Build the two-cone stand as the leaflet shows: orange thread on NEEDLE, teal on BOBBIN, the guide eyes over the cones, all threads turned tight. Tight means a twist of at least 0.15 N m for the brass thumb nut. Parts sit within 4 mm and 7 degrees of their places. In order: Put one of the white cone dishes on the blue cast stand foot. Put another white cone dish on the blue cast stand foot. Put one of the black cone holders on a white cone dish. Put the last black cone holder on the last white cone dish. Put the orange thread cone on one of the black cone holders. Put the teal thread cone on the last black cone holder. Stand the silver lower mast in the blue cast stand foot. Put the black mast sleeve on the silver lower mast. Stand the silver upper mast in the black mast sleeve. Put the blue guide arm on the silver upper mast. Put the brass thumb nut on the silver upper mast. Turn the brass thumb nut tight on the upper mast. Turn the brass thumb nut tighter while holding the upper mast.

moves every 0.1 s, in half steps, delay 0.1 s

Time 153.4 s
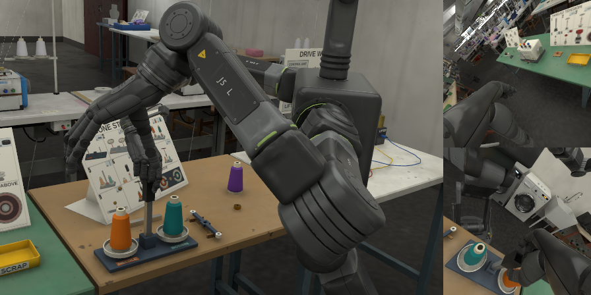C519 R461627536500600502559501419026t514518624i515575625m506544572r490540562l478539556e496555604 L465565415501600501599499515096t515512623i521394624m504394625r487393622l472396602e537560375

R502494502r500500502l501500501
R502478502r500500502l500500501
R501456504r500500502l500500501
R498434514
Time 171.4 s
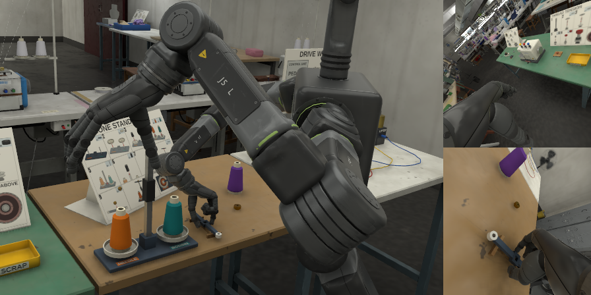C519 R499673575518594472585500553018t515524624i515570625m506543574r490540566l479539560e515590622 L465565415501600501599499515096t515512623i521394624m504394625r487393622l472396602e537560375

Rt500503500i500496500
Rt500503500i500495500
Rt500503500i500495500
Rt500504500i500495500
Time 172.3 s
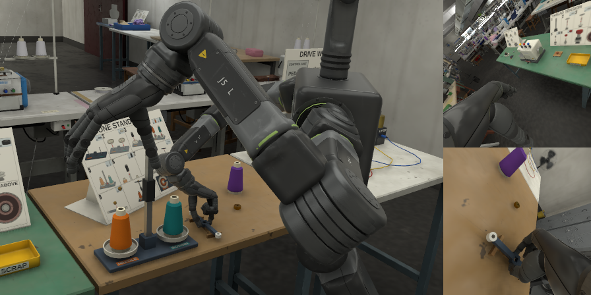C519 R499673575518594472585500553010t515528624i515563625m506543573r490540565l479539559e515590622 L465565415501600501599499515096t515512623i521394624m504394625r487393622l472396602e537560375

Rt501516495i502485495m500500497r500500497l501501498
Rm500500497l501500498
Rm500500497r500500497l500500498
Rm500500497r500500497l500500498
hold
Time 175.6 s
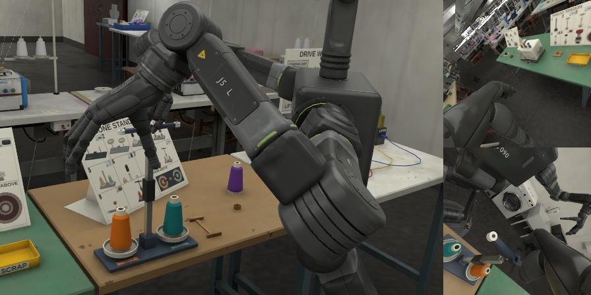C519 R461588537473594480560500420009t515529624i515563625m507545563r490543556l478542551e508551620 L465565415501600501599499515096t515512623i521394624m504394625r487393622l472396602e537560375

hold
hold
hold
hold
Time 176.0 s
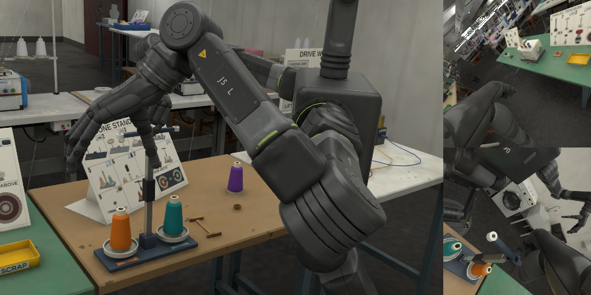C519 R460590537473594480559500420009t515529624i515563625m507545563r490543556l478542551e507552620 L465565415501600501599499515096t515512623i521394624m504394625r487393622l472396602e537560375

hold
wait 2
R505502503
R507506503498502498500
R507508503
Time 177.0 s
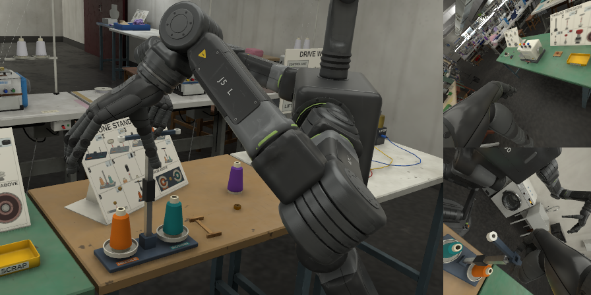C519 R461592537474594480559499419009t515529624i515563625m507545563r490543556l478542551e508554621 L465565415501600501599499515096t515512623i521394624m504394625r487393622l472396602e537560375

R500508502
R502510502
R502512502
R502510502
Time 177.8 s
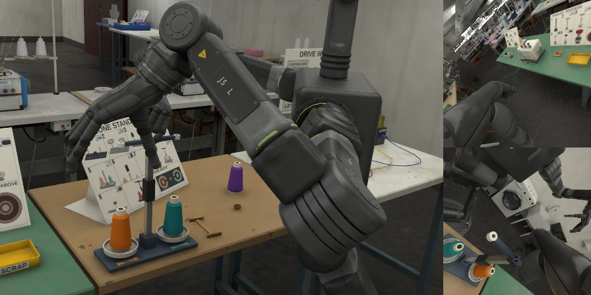C519 R461596537474594480559499419009t515529624i515563625m507545563r490543556l478542551e508555621 L465565415501600501599499515096t515512623i521394624m504394625r487393622l472396602e537560375

R502506502
R503506504
R503508504
R500506502
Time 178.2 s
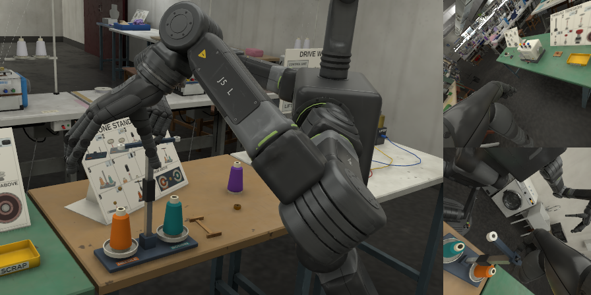C519 R461598537474594480559499419009t515529624i515563625m507545563r490543556l478542551e508556621 L465565415501600501599499515096t515512623i521394624m504394625r487393622l472396602e537560375

R500506502
hold
hold
R502500502
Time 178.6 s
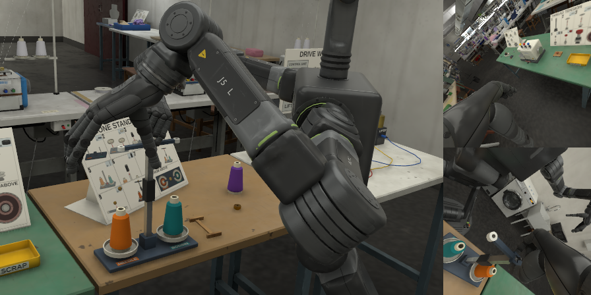C519 R461599537474594480559499419009t515529624i515563625m507545563r490543556l478542551e508557621 L465565415501600501599499515096t515512623i521394624m504394625r487393622l472396602e537560375

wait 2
Rt501508498i501493498
Rt501500500i500499500
Rt500499500i500501500
Rt500498500i500501500
Rt500498500i500502500
Rt500498500i500503500
Rt500494500i500508500m500499504r500499504l501498502
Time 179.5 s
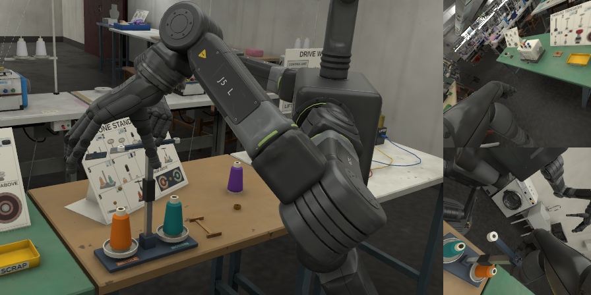C519 R461599537474594480559499419013t515527624i515565625m507545563r490543556l478542551e508557621 L465565415501600501599499515096t515512623i521394624m504394625r487393622l472396602e537560375

Rm500500506l500499502
Rm500500506r500498507l500499504
Rm500500506l500499503
Rm500499505r500501503l501498505
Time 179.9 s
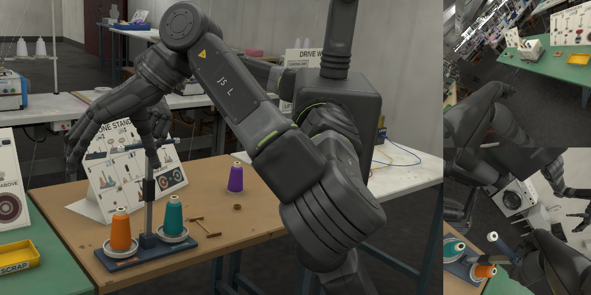C519 R461599537474594480559499419022t515521624i515573625m507544568r490541560l478541553e508557621 L465565415501600501599499515096t515512623i521394624m504394625r487393622l472396602e537560375

Rm500499504r500500502
R505492503r500500502l501499503
R507480505r500499502
R512460510l500500501
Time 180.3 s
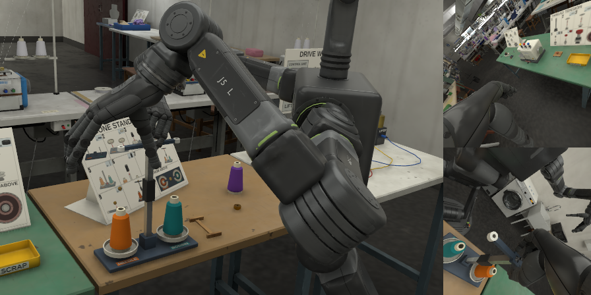C519 R461599537474594480559499419022t515521624i515573625m507543574r490541564l479539558e508557621 L465565415501600501599499515096t515512623i521394624m504394625r487393622l472396602e537560375

R516444514r500499501
R518446513
R511468508
hold
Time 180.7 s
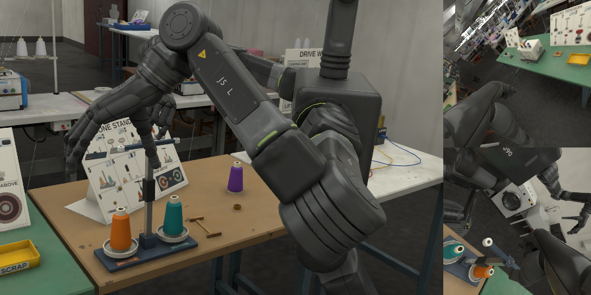C519 R463590539473594480559499419022t515521624i515573625m507543574r490540566l478539559e510553623 L465565415501600501599499515096t515512623i521394624m504394625r487393622l472396602e537560375

hold
hold
hold
hold
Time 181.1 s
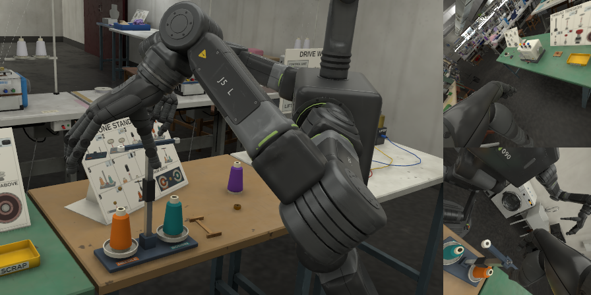C519 R464589539474594480559499419022t515521624i515573625m507543574r490540566l478539559e510552623 L465565415501600501599499515096t515512623i521394624m504394625r487393622l472396602e537560375

Rt500496501i500505501m499500505
Rt500487502i500516502m498505523
Rt500476501i504524501m498527544
Rt501475499i505522499m500552544
Rt501480497i503515497m502552527
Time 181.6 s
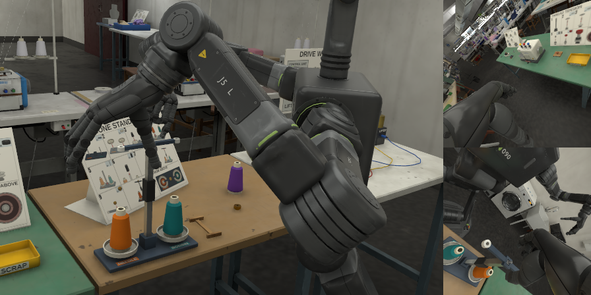C519 R464589539474594480559499419046t514508626i517590627m505548599r490540566l478539559e510553623 L465565415501600501599499515096t515512623i521394624m504394625r487393622l472396602e537560375

Ri505508498m501538507
Rm501518500
hold
R503496506t500502501i501497501m500497500
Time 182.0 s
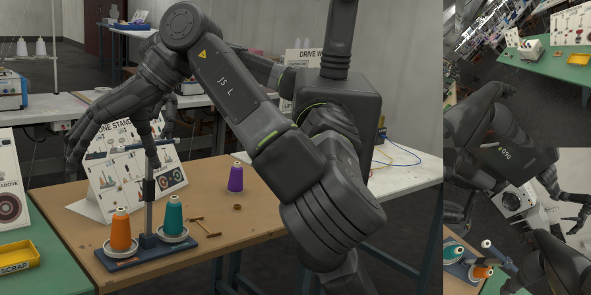C519 R464589539474594480559499419096t515488623i523605625m506604626r490540566l478539559e510553623 L465565415501600501599499515096t515512623i521394624m504394625r487393622l472396602e537560375

R512490512502500500500t500508502i500491501m500490500
R522484525502498498500t500511502i500489501m500489500
R539496543503498495500t500513501i500489500m500489500
R552516561505498493500i500490500m500489500
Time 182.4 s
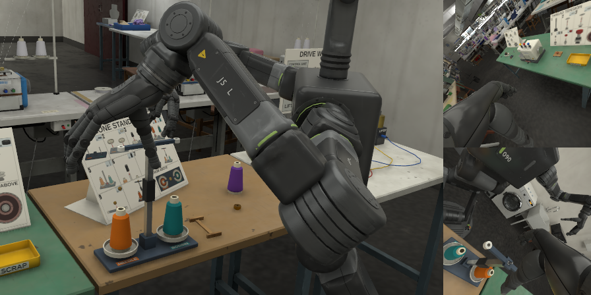C519 R466588541474595481559500419087t515494625i523596626m506597626r490540566l478539559e512552624 L465565415501600501599499515096t515512623i521394624m504394625r487393622l472396602e537560375

R565540571507496493500i500490500m500488500
R568552577507496491500t500504499i500490500m500489500
R568562577508496489500t500508499i500497499m500495499
R566564575508496489500t500509500i500496500m500497500
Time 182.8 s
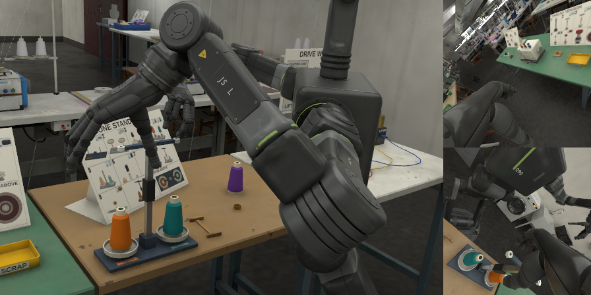C519 R476594553479596484561500421064t515504625i523584626m506583626r490540566l478539559e522555633 L465565415501600501599499515096t515512623i521394624m504394625r487393622l472396602e537560375

R565570573510494488500t500499500i500499500m500498500
R561572572508494489500t500503500i500494500m500496500r500500499e563516531
R559574570510496486500i500499500m500499500r500501500e557518528
R557576570510496486500t500503500m500501500r500500501e558520524
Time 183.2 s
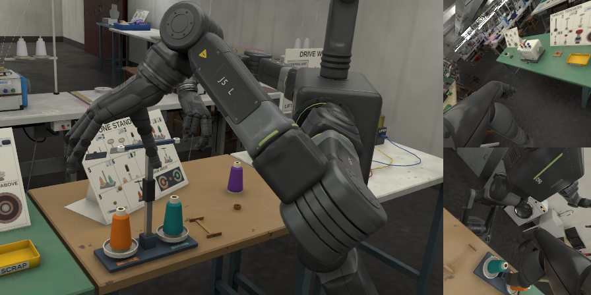C519 R489607567486598489563500423055t515509625i523580626m506579625r490540566l478539559e534560640 L465565415501600501599499515096t515512623i521394624m504394625r487393622l472396602e537560375

R557578568510496488500t500501500i500501500m500501500r500500501
R555580569508496489500t500502500m500501500
R555582569509496491500
R555582569509496491500
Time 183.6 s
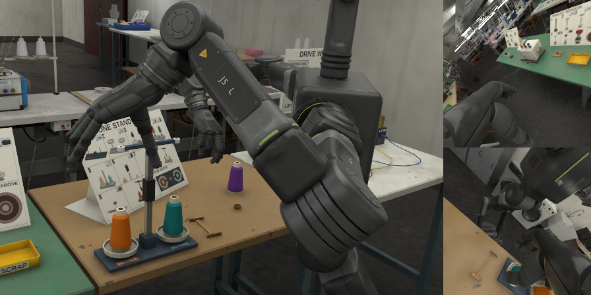C519 R499622580493600494565500424051t515513625i523579625m506579625r490540566l478539559e544564644 L465565415501600501599499515096t515512623i521394624m504394625r487393622l472396602e538560375

R555580569509496491500
R555578569507496493500
R557580568
R557580568
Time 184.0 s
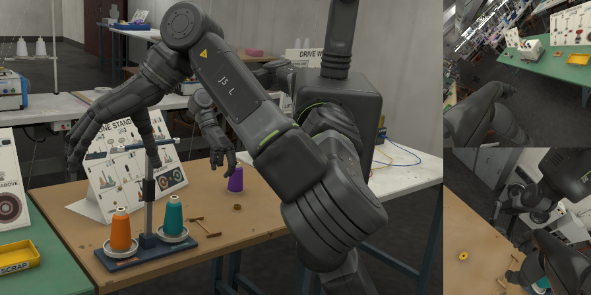C519 R510637594499600499567500426050t515514625i523579625m506579625r490540566l478539559e554567646 L465565415501600501599499515096t515512623i521394624m504394625r487393622l472396602e538560375

R556582566
R552582563
R542576552
R532568540
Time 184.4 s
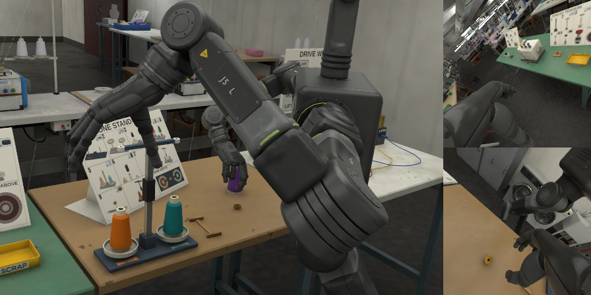C519 R521653606500600500567500426050t515514625i523579625m506579625r490540566l478539559e563569647 L465565415500600501599499515096t515512623i521394624m504394625r487393622l472396602e538560375

R517550522
R508536511
R501518504
hold
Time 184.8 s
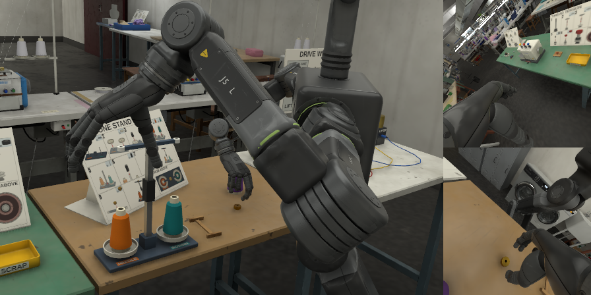C519 R525664612500600500567500426050t515514625i523579625m506579625r490540566l478539559e564571647 L465565416500600500599499515096t515512623i521394624m504394625r487393622l472396602e538560375

hold
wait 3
R498500500
R496500499
hold
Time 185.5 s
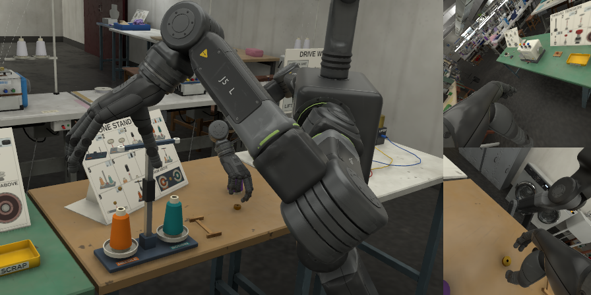C519 R525665612500600500567500426050t515514625i523579625m506579625r490540566l478539559e563571647 L465565415500600500599499515096t515512623i521394624m504394625r487393622l472396602e538560375

hold
hold
R500520502t500503500i500497500m500497500
R502538502500502498500i500498500m500498500r500500499
R502548502t500509499i500496500m500496499r500500498l501500499e471514496
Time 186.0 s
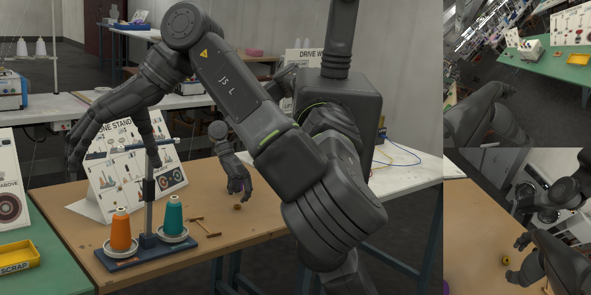C519 R525665612499600500567500426049t515515625i523579625m506579625r490540566l478539559e563571647 L465565415500600500599499515096t515512623i521394624m504394625r487393622l472396602e538560375

R500540500t500501500i500499500m500499500r500500499l501500500
R498528500t500506499i500496499m500496499
R500516498t499498500i500499500m500500501r500500501l500500501
R500508500
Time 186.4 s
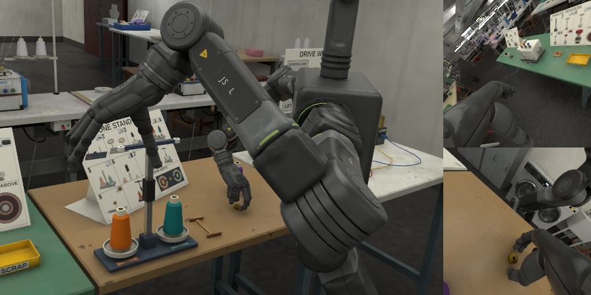C519 R525673612500600500567500426040t515520624i523575625m506575625r490540565l479539559e558574647 L465565416501600500599499515096t515512623i521394624m504394625r487393622l472396602e537560375

R500502500i500501500
Rt500499500i500501500
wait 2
Rt500505500i500495500m500494499
hold
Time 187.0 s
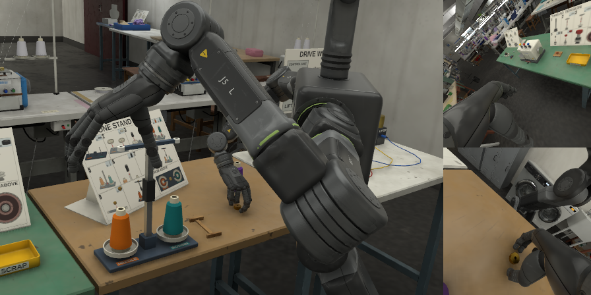C519 R525674612500600500567500426042t515519624i523575625m506576626r490540566l479539560e558574646 L465565415500600500599499515096t515512623i521394624m504394625r487393622l472396602e537560375

Rt500505500i500495500m500494500
Rt500504500i500495500m500496500
Rt500504500i500495500m500496500
Rt500504500i500495500m500495500
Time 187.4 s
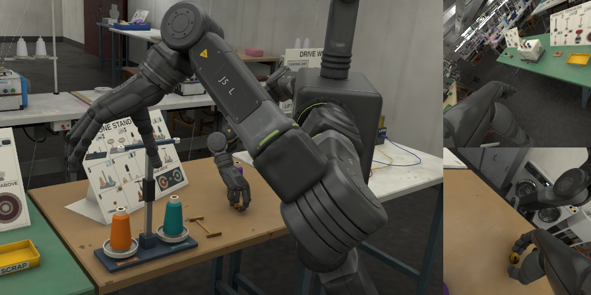C519 R525674612500600500567500426030t515524624i523569625m506569625r490540566l479539560e558574646 L465565415501600500599499515096t515512623i521394624m504394625r487393622l472396602e537560375

Rt500504500i500495500m500495500
Rt500504500i500495500m500495500
Rt500504500i500495500m500495500
Rt500499500i500500499m500495500
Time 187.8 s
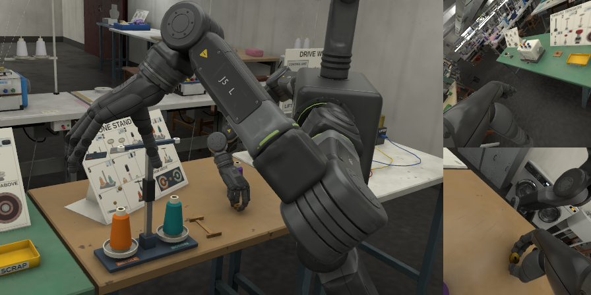C519 R525674612500600500567500426020t515528624i524563626m506563625r490540566l479539560e558574646 L465565415501600500599499515096t515512623i521394624m504394625r487393622l472396602e537560375

Rt500504499i500498499m500499499
Rt501511497i499495499m500497498r500500498l500501498
Rt501515496i499494499m500497498r500500497l501500497
Rt501513497m500495498l501500497
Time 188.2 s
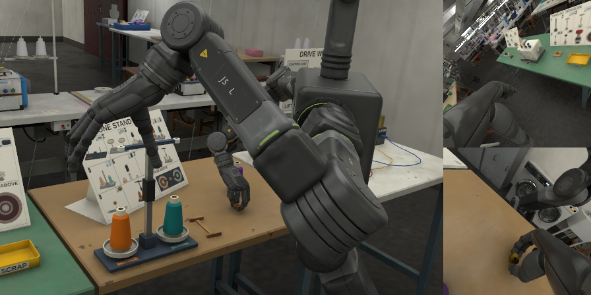C519 R525674612500600500567500426018t515529624i524562625m506561625r490540566l479539559e558574646 L465565415501600500599499515096t515512623i521394624m504394625r487393622l472396602e537560375

Ri499493498m500494498r500500497l501501497
Ri499492498r500500497l501500498
Rt502513497l500500498
Rt502513496r500500497l500500498
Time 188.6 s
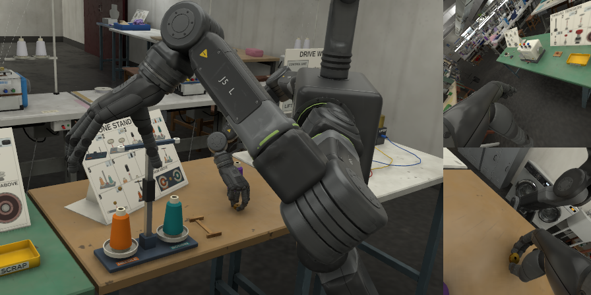C519 R525674612500600500567500426016t515530624i524562626m507561625r490540562l479540555e558574646 L465565415501600500599499515096t515512623i521394624m504394625r487393622l472396602e537560375

Rt502514496l500500498
R500496500m499494497r500501497l500501498
R500478500t502514496i498492497m499493497l500501498
R498456498t502515496r500501498
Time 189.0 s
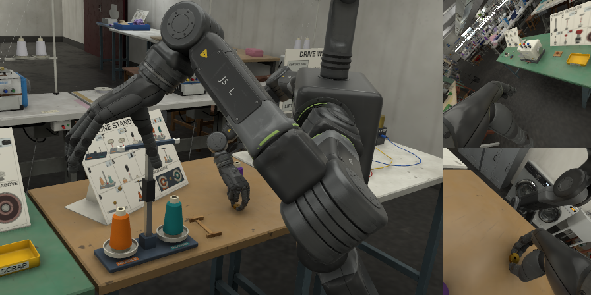C519 R525674612500600500567500426016t515530624i524561626m507561625r490540559l479540553e558574646 L465565415501600500599499515096t515512623i521394624m504394625r487393622l472396602e537560375

R489430492r500501498l500501499
R479416479t502515495
R464402465500504500500
R457396454500506500500t502517495i499491497m500493497r499502499
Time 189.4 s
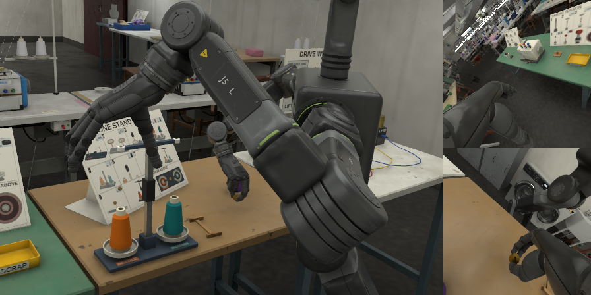C519 R524663610500600500567500426016t515530624i523561625m506561625r490541556l478541551e562571647 L465565416500600500599499515096t515512623i521394624m504394625r487393622l472396602e537560375

R450394447500510500500
R447398445500510498500
R445398443500510498500
R445400443500510500500e453480495
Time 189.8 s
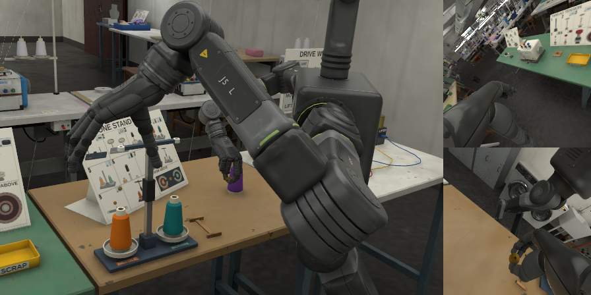C519 R515644601500600500563500422016t515530624i524561625m506561625r490543556l478541551e560568647 L465565415501600500599499515096t515512623i521394624m504394625r487393622l472396602e537560375

R443402442500510500500
R443402440500510500500
R442404438498510500500
R440406436498510500500
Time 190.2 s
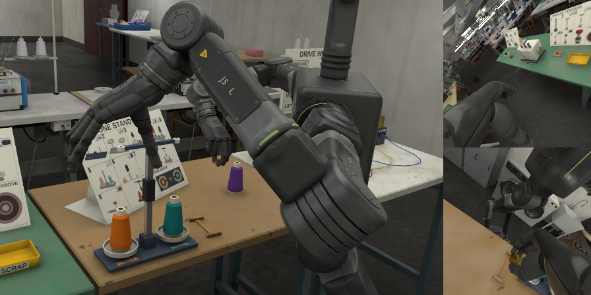C519 R505625590500600501558500418016t515530624i524561625m506561625r490543556l478541551e551564646 L465565415501600500599499515096t515512623i521394624m504394625r487393622l472396602e537560375

R438408436498512500500
R438410434500512500500
R437410430500510500500
R437416428500508500500
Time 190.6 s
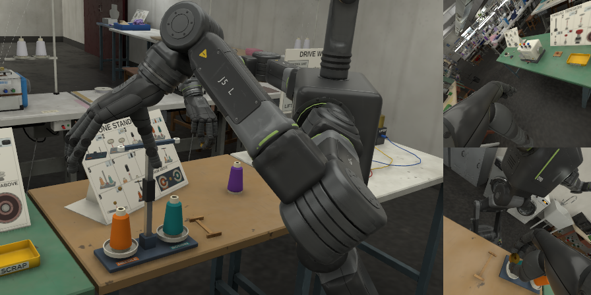C519 R493608577500600500552500414016t515530624i524561625m506561625r490543556l478541551e538560642 L465565415501600500599499515096t515512623i521394624m504394625r487393622l472396602e537560375

R432422425498508500500e420458453
R430428421498508500500
R427438418
R427446414
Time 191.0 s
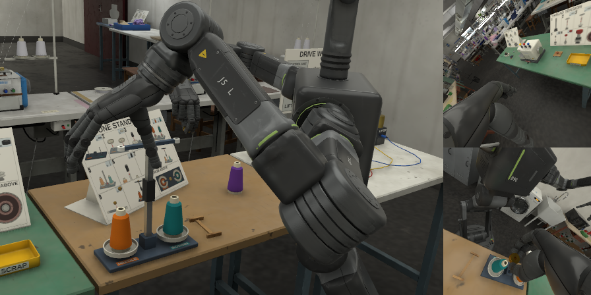C519 R481593563501600500547500412016t515530624i524561625m506561625r490543556l478541551e523552633 L465565415501600500599499515096t515512623i521394624m504394625r487393622l472396602e537560375

R424458410500502502500i498490496
R426470408
R436492421
R450510439
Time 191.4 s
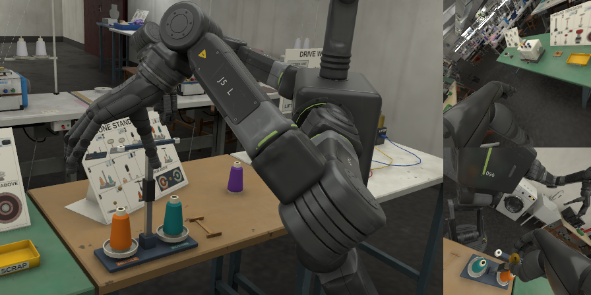C519 R467584546501600500546500411015t515530624i524561625m506561625r490543556l478541551e507547618 L465565415501600500599499515096t515512623i521394624m504394625r487393622l472396602e537560375

R473526466
R488526486
R498518498
R500508502
